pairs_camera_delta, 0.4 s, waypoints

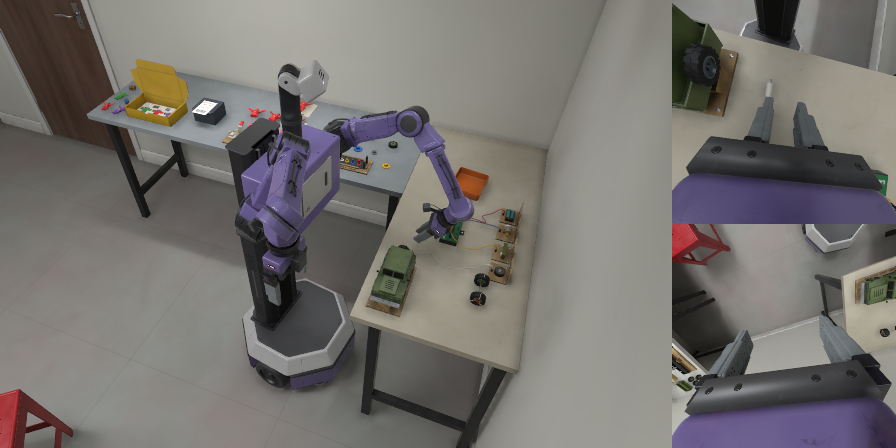R -109 134 1095, 0 70 71, 50 -61 61, 94. L 307 41 1767, -56 44 70, 32 -67 67, 31. Base. Camera 2134, 0 -70 -71

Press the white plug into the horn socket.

R: position x=+0 y=+0 z=+1 | L: position x=-13 y=+23 z=-3 rotation rx=+5.3 ry=-11.5 rz=+10.8 | base forward=+0 left=+0 turn_left=+0.0
